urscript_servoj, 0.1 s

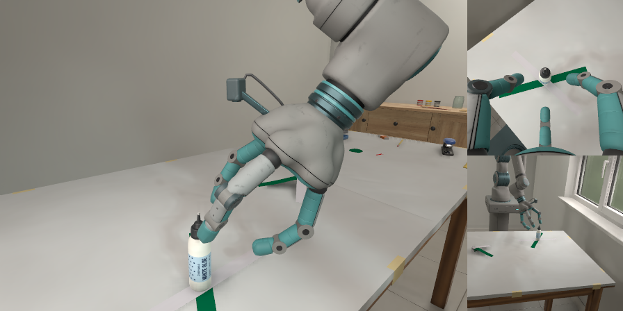R joints -12 0 21 120 69 20 25, 488 167 105, 43 42 -80, 32 -90 -30, 88, tips 0 -56 179, 48 28 179, -43 25 179. Camera 234 389 293, 73 -63 -27, -66 -75 1
servoj([-0.2053, -0.0051, 0.3639, 2.0892, 1.2058, 0.3571, 0.4333])
rq_move(134)
set_thumb([0.000, -0.056, 0.179])
set_index([0.048, 0.028, 0.179])
set_middle([-0.043, 0.025, 0.179])

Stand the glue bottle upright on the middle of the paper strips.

servoj([-0.2239, -0.0730, 0.2273, 2.2030, 0.9842, 0.3874, 0.6842])
rq_move(90)
set_thumb([0.000, -0.070, 0.179])
set_index([0.060, 0.035, 0.179])
set_middle([-0.059, 0.035, 0.179])
